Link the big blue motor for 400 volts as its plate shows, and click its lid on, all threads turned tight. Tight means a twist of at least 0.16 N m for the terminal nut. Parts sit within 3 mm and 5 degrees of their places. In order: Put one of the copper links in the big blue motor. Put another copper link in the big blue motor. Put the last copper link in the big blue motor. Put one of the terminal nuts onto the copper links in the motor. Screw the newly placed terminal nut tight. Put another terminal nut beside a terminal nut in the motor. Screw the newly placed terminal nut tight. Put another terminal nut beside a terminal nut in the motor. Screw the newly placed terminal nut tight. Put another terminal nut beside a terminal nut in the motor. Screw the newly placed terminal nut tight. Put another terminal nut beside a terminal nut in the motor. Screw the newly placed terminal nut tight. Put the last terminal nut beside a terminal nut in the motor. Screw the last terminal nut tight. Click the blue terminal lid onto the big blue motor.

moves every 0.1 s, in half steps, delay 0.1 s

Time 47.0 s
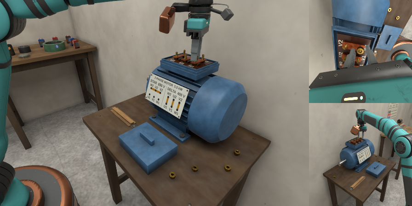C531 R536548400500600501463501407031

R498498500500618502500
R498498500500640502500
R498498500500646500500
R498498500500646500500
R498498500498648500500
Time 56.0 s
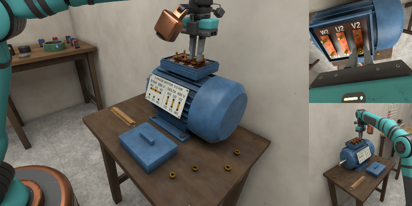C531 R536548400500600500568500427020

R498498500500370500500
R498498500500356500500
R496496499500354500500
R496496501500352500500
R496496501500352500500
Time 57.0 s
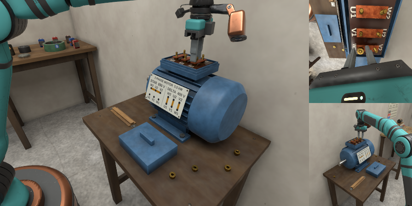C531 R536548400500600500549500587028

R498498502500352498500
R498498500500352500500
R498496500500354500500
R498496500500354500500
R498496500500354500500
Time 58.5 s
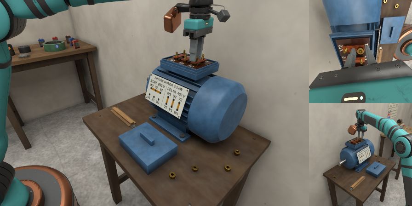C531 R536548400500600501443501418028

R498498500498496500500
R498498500498580500472
R496498499500626500500
R496496501500644500500
R496496501500646500500
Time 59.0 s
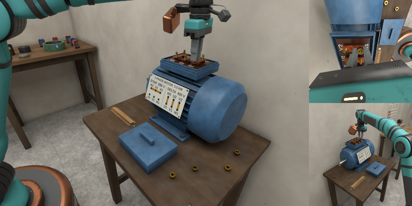C531 R536548400500600500431500427018

R496496501500648500500
R496496501500648500500
R498496502500648500500
R498496502500648500500
R498496502500646498500
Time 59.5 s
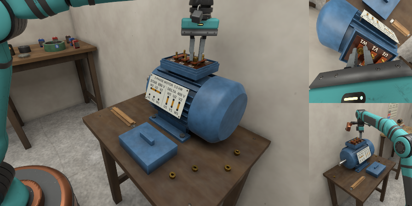C531 R536549400500600500402500521018

R498496502500646498500
R498496502500646498500
R498496502500648500500
R498496502498648500500
R498496502498648500500
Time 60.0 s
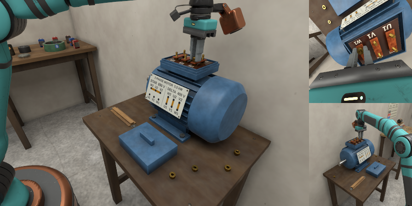C531 R536549400500600500466499594018

R498496502498646500500
R498496502498646500500
R498496502500646500500
R498496502500648500500
R498496500500648500500
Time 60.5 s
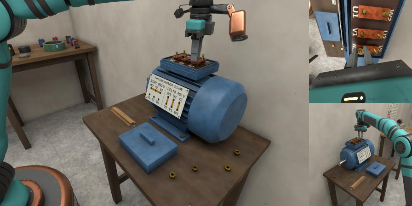C531 R536549400500600500561500579018

R498496500500648500500
R498496500500648500500
R498496502500648500500
R496496501500648500500
R496498501500646500500
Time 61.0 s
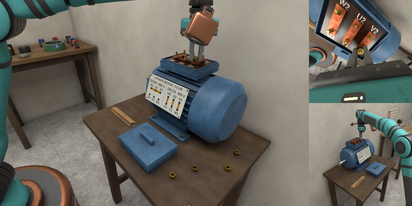C531 R536549400500600500599500489018

R496496501500632500500
R496496501500592502500
R496496501500550502500
hold
hold
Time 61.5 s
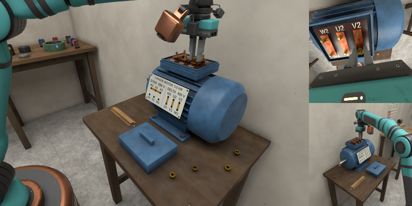C531 R536549400500600500569500427018

hold
R496496499500454500510
R496496499500406500500
R496496501500366500500
R498498502500352500500
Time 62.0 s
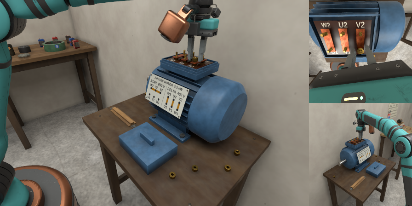C531 R536548400500600500585500447028

R500500502500348500500
R498498500500348500500
R498498500500348500500
R496496499500348500500
R496496501500348498500
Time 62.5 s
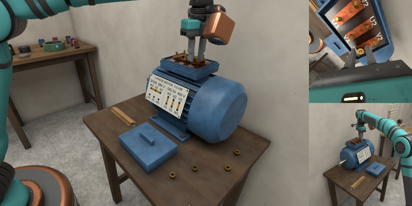C531 R536549400499600500588500547028

R496496501500348498500
R498496502500348498500
R498498500500348500500
R498498500500348500500
R498498500500348500500
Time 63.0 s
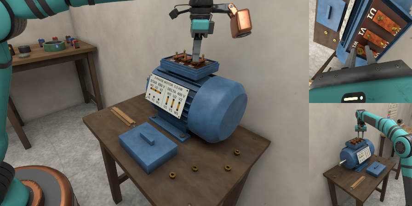C531 R536549400500600500503500600028

R496496501502348500500
R498496502502348500500
R498498502502350500500
R498498500500350500500
R498498500500348500500
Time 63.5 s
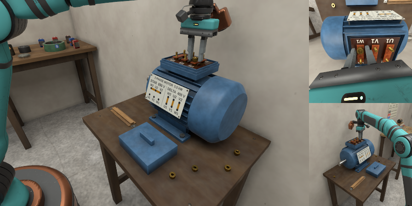C531 R536549400500600500415500553028

R498496500500348500500
R498496500502348500500
R498496500502348500500
R498498500500348500500
R498498502500356500500
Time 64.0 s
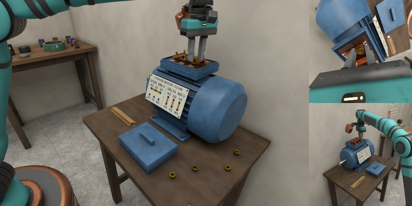C531 R536549400500600500412500453028

R498498502500396500500
R498496502500440500500
hold
hold
hold
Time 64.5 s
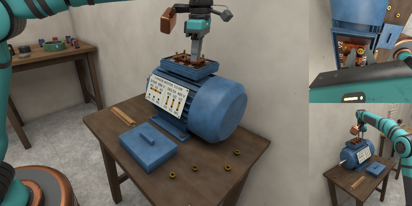C531 R536549400500600500451500413028

hold
R496498501500500500472
hold
hold
hold
R498498502500526500500
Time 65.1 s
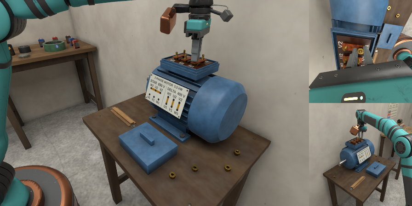C531 R536549400500600500451500413018

R498498502500570500500
R498498502500612500500
R498498502500638500500
R498498502500646500500
R498498502500648500500
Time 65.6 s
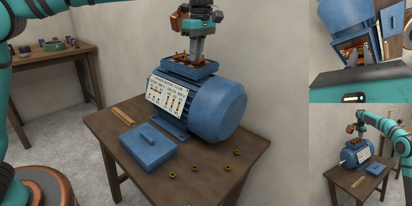C531 R536549400500600500411500454018

R498498502500650500500
R496498501500650500500
R496498501500650500500
R496498501500650498500
R498498502500650500500
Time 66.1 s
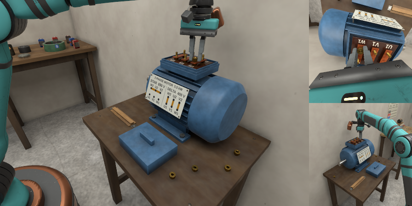C531 R536549400500600500415500552018

R498498502500650500500
R498498502500650500500
R498498502498648500500
R498498502498650500500
R498498502498650500500
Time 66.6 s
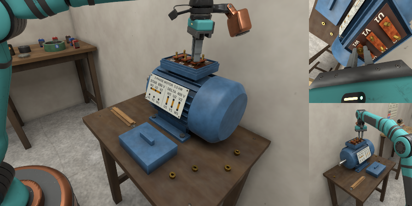C531 R536549400500600500501500600018

R498498502500650500500
R496498501500650500500
R496498501500648500500
R496498501500650500500
R498498502500650500500
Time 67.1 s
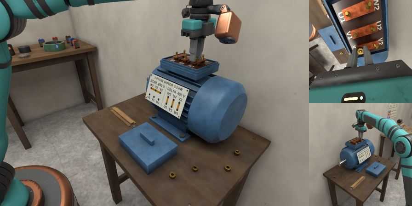C531 R536549400500600500586500551018

R498498502500650500500
R498498500500650502500
R496498499500650502500
R496498499500626502500
R496498501500582500500
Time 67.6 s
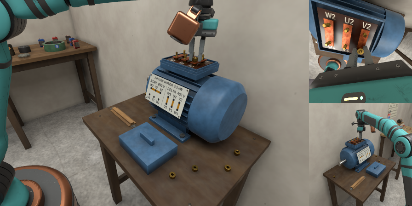C531 R536549400500600500588500453019

hold
hold
hold
hold
R498498502500500500513
hold
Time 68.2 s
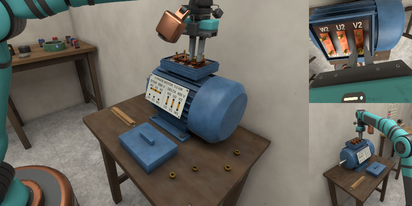C531 R536549400500600500573500431019

hold
hold
R496496499
hold
hold
hold
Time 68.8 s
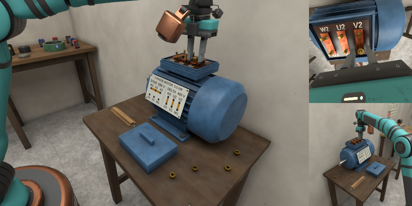C531 R536549400500600500573500432032

R498478500
R497460495500498500500
R491452469498486502500
R484464437495468505500
R478494399488440508500
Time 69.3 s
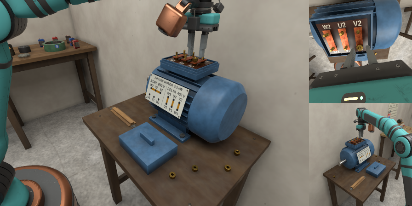C531 R535544398500600499575500434032

R473526375484416509500
R474552369477400509500
R475566375474390506500
R480572389473386502500
R483578402472384498500
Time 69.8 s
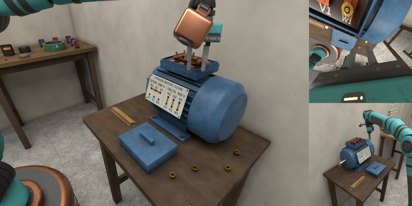C531 R531551375498599486599500488032

R487582413473384494500
R491588422472386489500
R495594433475386484500
R497598440478386481500
R498604446483384478500
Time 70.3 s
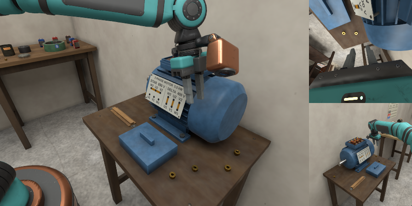C531 R530568358519595476578500562032

R497608452485386476500
R496608456489396475500
R493604459493408476500
R492604461497420479500
R491608459498434481500
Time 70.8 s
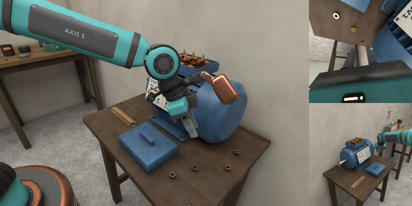C531 R530590349546589492517500599032

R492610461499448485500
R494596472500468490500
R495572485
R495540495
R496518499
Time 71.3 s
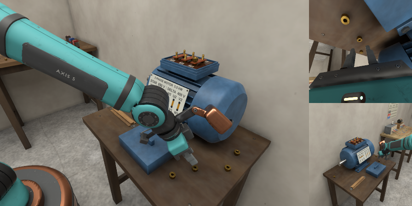C531 R529609343553585506488500599032

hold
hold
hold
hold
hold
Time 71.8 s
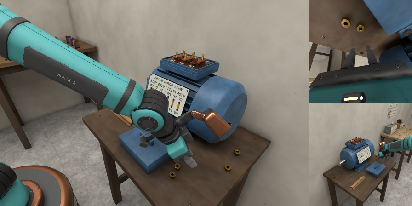C531 R529611343553584506488500599032

hold
hold
R482496500500486502500
R467496501500468502500
R452496502500448502500
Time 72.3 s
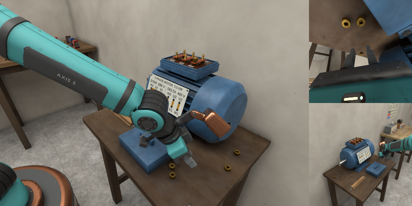C531 R528611343552585508485500599032

R450496505500434502500
R450496505500430502500
R450494503500438502500
R456494502500454500500
R469496501500472500500
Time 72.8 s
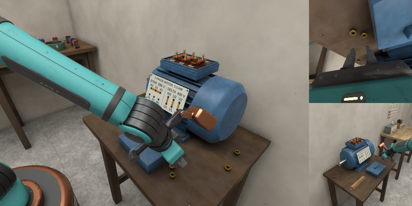C531 R518610343544586527447500585032

hold
hold
hold
hold
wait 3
R498496502500516502500
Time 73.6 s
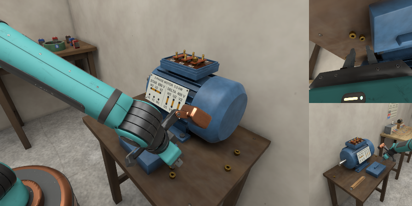C531 R515610343541586531439500580032

R497496503497532505500
R497496503496552509500
R498496502493564513500
R498496498493572513500
R497496497495576515500
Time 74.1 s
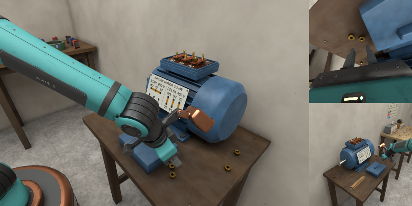C531 R515610344543588520459499591032

R494496499496580516500
R494498499498584516500
R492498500500590516500
R492498500502596519500
R489496502506600520500
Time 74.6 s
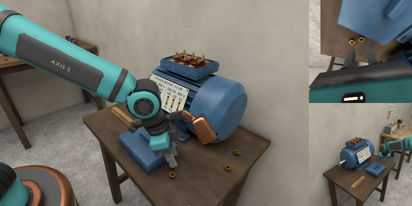C531 R515610343535593494519499598032

R488496506508600518500
R489494514507582514500
R489494522506556510500
R493494521503530505500
hold
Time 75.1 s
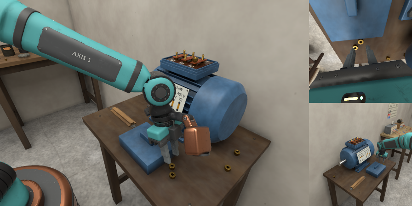C531 R513610345518597483568500573032

hold
hold
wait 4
R500514498
R503532495
R504550493
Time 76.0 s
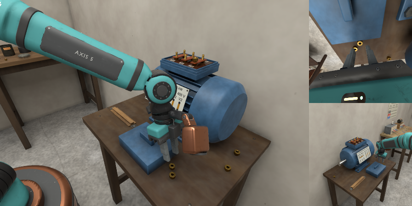C531 R513610346517597483571500571032

R504554493
R501548496
R500538498
R500522500
hold
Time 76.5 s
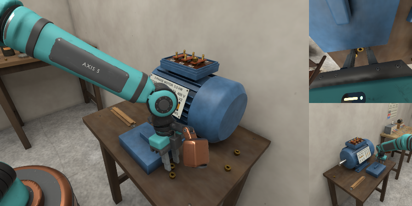C531 R514620345517597483571500571032

R498502500
hold
R498498500500500500468
hold
hold
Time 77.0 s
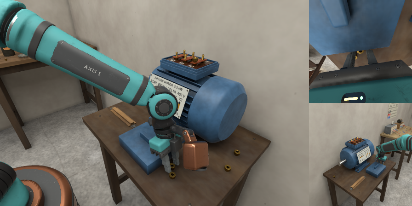C531 R514622345517597483571500571022

hold
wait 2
R498474502
R499448504
R505408513500496500500
R510378527500490500500
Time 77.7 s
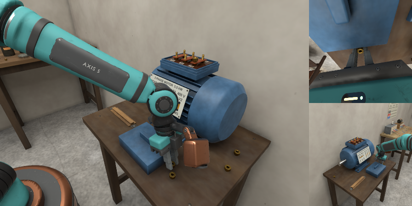C531 R514618345517597483571500571019

R518356539500480500500
R522346548500470500500
R525342551500462500500
R525340553500456500500
R524340555500452500500
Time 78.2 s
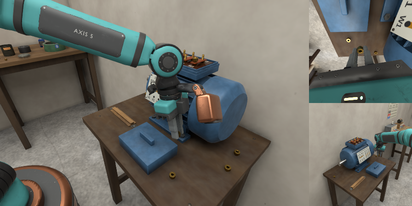C531 R518590353519597486558500582019

R524340555500448498500
R524340555500446498500
R526340559502444498500
R530346568502446500500
R537356580502446500500
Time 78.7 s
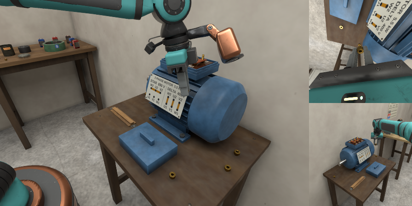C531 R523559364523597494525500597019

R547376599500448500500
R555398617500450500500
R562430633500456498500
R568460645502460500500
R568488645502470500500
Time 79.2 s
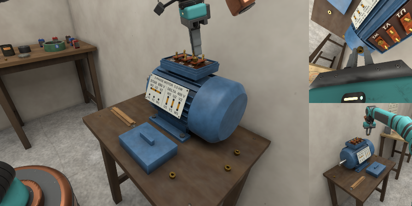C531 R534537385524597502491501600019

R564510635502478500500
R548528603
R529536564
R512528529
R502514511
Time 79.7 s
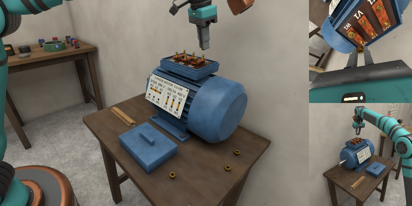C531 R544540407523597505479500598019

R499504504
hold
hold
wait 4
R498500500
R498504500
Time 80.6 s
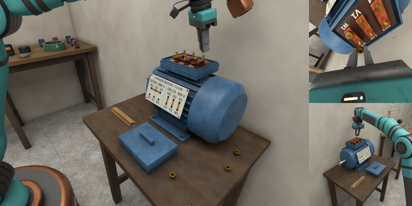C531 R545542408523597505479500598019

R498508500
R498512500
R498512502
R498512502
R498512502
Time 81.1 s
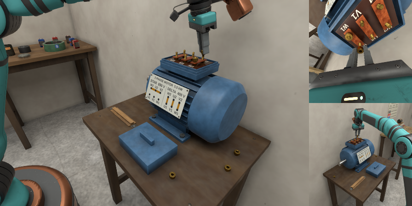C531 R545544407523597505479500598019

R498512500
R498514500
R498512500
R496510499
R496504501498500498500
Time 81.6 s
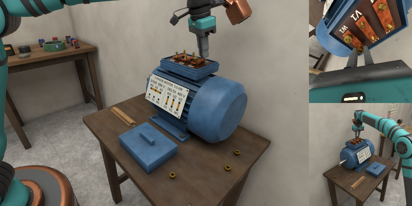C531 R545547408523597505479500598019

hold
hold
hold
R498498500500500500500
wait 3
R498498502500500500512
hold
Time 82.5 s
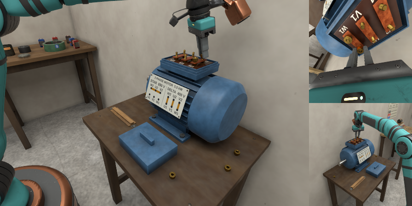C531 R545548408524597505479500598019

hold
hold
R496496499
R496496499499500506500
R496498499497500514500
R496498499496498520500
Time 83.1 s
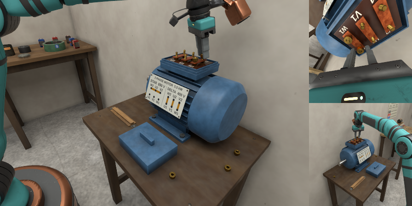C531 R545547407523597505479500598031

R496500499495498521500
R496500499495500521500
R496498501495500521500
R498498502495500521500
R498498502495508521500
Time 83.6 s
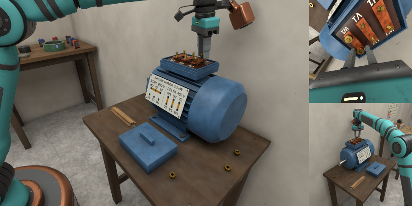C531 R545548407509600502478500598031

R496498499498546516500
R496498499500590510469
R496496499501624504500
R496496501500640500500
R498496502500646500500
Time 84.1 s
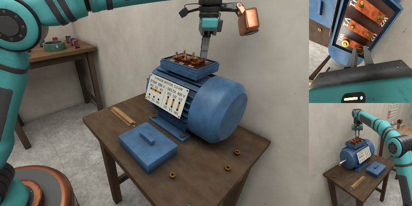C531 R545548407500600500524500597018

R498496502500646500500
R498496502500646500500
R498496502500646500500
R498496502500648500500
R498496502500648500500
